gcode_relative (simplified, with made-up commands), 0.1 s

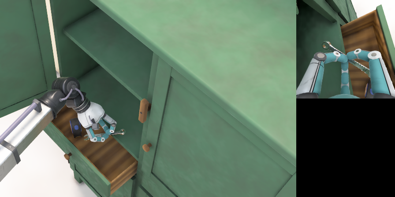R 175 -765 887, -53 -32 -78, 50 63 -60, 3, tips 0 -3 129, 11 5 132, -13 5 132. Camera -446 -317 2176, 42 -41 -81, -62 -78 8

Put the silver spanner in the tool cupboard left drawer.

G91 G1 X0.6 Y4.5 Z-9.1 A1.2 B-3.9 C-2.7 S0.0
